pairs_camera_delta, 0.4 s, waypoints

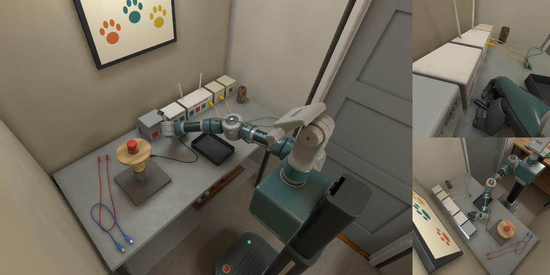R -174 -33 1349, -32 33 89, 79 -43 45, 12, tips 17 28 107, 18 66 107, 6 43 75, -10 40 66, -21 39 59. Base. Camera 961, 2 -69 -73

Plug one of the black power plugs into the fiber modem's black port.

position x=+0 y=+3 z=+6 rotation rx=+0.2 ry=+0.0 rz=+0.4 grip=+1 thumb thumb_x=+0 thumb_y=+0 thumb_z=+0 index index_x=-1 index_y=+0 index_z=+0 middle middle_x=+0 middle_y=+0 middle_z=+0 ring ring_x=+0 ring_y=+0 ring_z=+0 little little_x=+1 little_y=-1 little_z=+0 | base forward=+0 left=+0 turn_left=+0.1
